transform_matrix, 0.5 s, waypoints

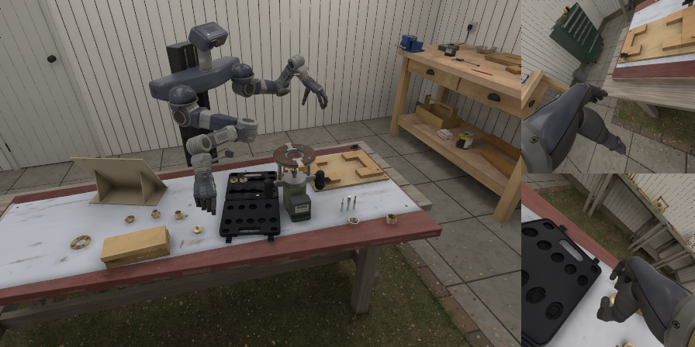R 490 -503 70, 3 -3 -100, 73 -68 4, 23, tips 16 21 106, 16 73 108, 7 44 74, -10 40 66, -21 39 60. L 438 343 164, 0 0 -100, -100 0 0, 96, tips 15 12 123, 21 -106 124, 4 -106 125, -13 -107 122, -28 -104 102. Base. Camera 1156 -1069 774, -51 66 -55, 81 58 -6
right matrix: 0.684 0.729 0.028 0.490 0.730 -0.683 -0.027 -0.503 -0.001 0.039 -0.999 0.070; gripper: 0.023; thumb: 0.016 0.021 0.106; index: 0.016 0.073 0.108; middle: 0.007 0.044 0.074; ring: -0.010 0.040 0.066; little: -0.021 0.039 0.060
left matrix: 0.000 -1.000 -0.002 0.438 -1.000 0.000 -0.002 0.343 0.002 0.002 -1.000 0.164; gripper: 0.096; thumb: 0.015 0.012 0.123; index: 0.021 -0.106 0.124; middle: 0.004 -0.106 0.125; ring: -0.013 -0.107 0.122; little: -0.028 -0.104 0.102
base: 0.000 0.000 0.000

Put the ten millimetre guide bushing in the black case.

right matrix: 0.755 0.654 0.045 0.447 0.656 -0.753 -0.051 -0.575 0.001 0.068 -0.998 0.049; index: 0.016 0.073 0.107; middle: 0.007 0.044 0.075; little: -0.021 0.039 0.059
